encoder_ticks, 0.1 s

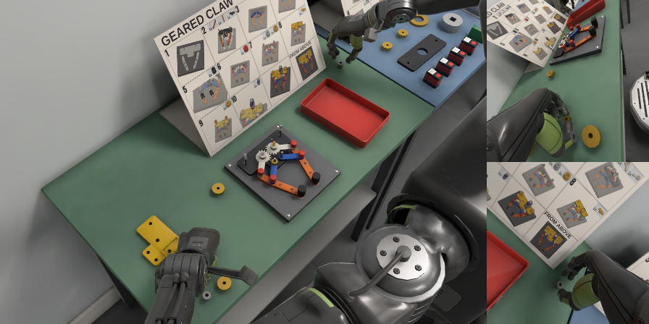R joints 87 69 -113 98 62 -32 37, 508 -360 39, -1 0 -100, 98 17 -1, 24, tips 15 27 124, 24 66 126, 6 67 125, -10 40 66, -21 39 59. L joints 85 79 -127 121 68 -19 -3, 337 268 -5, -1 0 -100, -64 77 0, 2, tips 18 -34 106, 19 -59 107, 7 -44 68, -9 -40 61, -20 -39 55. Torso joints 380. Base. Camera 16 492 915, 40 -40 -82, -70 -71 0
3040,2832,758,3161,2754,1688,2464,24,15,27,124,24,66,126,6,67,125,-10,40,66,-21,39,59,3020,2952,608,3423,2819,1829,2016,2,18,-34,106,19,-59,107,7,-44,68,-9,-40,61,-20,-39,55,380,0,0,2048

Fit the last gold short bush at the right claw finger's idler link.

3040,2831,758,3161,2754,1688,2464,24,15,27,124,24,67,125,6,67,125,-10,40,66,-21,40,59,3020,2952,608,3423,2817,1826,2018,0,18,-38,105,19,-55,106,7,-44,65,-9,-40,59,-21,-40,53,380,0,0,2048
